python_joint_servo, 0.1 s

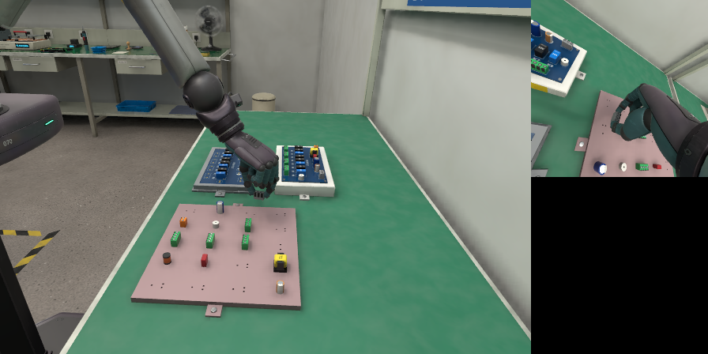R joints -20 49 -12 102 72 -9 -45, 604 68 59, 0 0 -100, 97 -25 0, 9, tips 15 30 124, 15 63 125, 7 45 62, -10 42 56, -22 42 51. Torso joints 731. Base. Camera 646 -589 422, -4 89 -45, 100 6 2
arm.servo_j([-0.344, 0.852, -0.201, 1.776, 1.249, -0.157, -0.777])
arm.gripper.move(0.009)
arm.move_thumb(0.015, 0.030, 0.124)
arm.move_index(0.015, 0.063, 0.125)
arm.move_middle(0.007, 0.045, 0.062)
arm.move_ring(-0.010, 0.042, 0.056)
arm.move_little(-0.022, 0.042, 0.051)
torso.move(0.731)
base.move(0.000, 0.000, 0.000)

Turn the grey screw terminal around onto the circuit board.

arm.servo_j([-0.086, 0.829, 0.098, 1.806, 0.814, -0.197, -0.738])
arm.gripper.move(0.000)
arm.move_thumb(0.016, 0.041, 0.121)
arm.move_index(0.017, 0.053, 0.122)
arm.move_ring(-0.011, 0.042, 0.056)
arm.move_little(-0.021, 0.042, 0.051)
